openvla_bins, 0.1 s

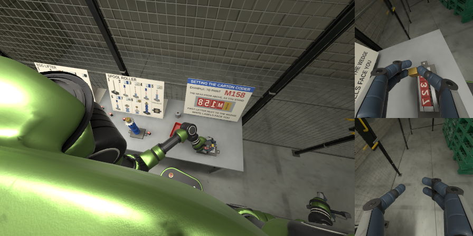R 749 440 671, 81 22 54, -1 94 -35, 35, tips 0 -26 146, 12 25 147, -12 26 147. L 229 181 866, 83 22 51, -26 97 0, 12, tips 0 15 145, 12 -13 145, -12 -16 147. Base. Head 26 63. Camera 952, 0 -45 -89

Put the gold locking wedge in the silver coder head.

128 128 128 128 128 128 70 128 128 128 128 128 128 128 128 128 129 131 133 128 128 128 1 128 128 128 128 128 128 128 128 128 128 128 128 128 128
